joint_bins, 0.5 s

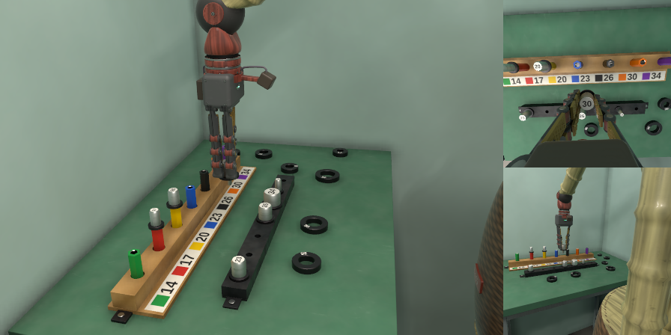R joints -2 29 14 85 1 51 1, 678 22 925, 0 1 -100, 0 -100 -1, 28. Torso joints 165. Camera 419 789 1268, 24 -88 -40, -97 -25 -3

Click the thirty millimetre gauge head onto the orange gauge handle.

157 154 114 88 128 156 99 37 128
